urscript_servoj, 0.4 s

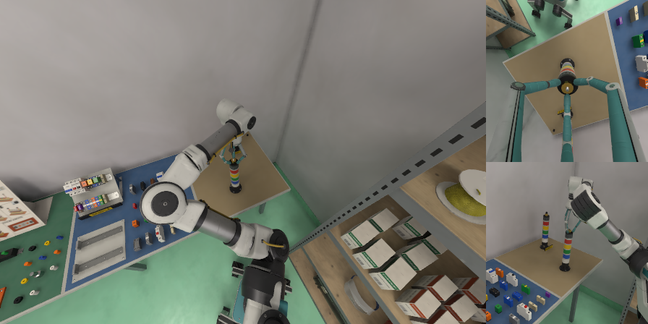R joints 136 -8 74 115 48 91 79, 313 -544 296, -1 0 -100, 98 -21 -1, 32, tips 0 -22 199, 20 11 199, -19 12 199. Torso joints 233. Base. Head -74 53. Camera 130 -78 947, 17 -58 -80, -96 -28 0
servoj([2.3712, -0.1424, 1.2839, 2.0107, 0.8331, 1.5887, 1.3773])
rq_move(208)
set_thumb([0.000, -0.022, 0.199])
set_index([0.020, 0.011, 0.199])
set_middle([-0.019, 0.012, 0.199])
set_torso([0.233])
set_base([0.000, 0.000, 0.0000])
set_head([-1.2876, 0.9234])

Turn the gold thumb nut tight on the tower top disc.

servoj([2.3699, -0.1438, 1.2830, 2.0139, 0.8342, 1.5880, 1.3794])
rq_move(223)
set_thumb([0.000, -0.016, 0.199])
set_index([0.014, 0.008, 0.199])
set_middle([-0.015, 0.009, 0.199])
set_base([0.000, 0.000, -0.0002])
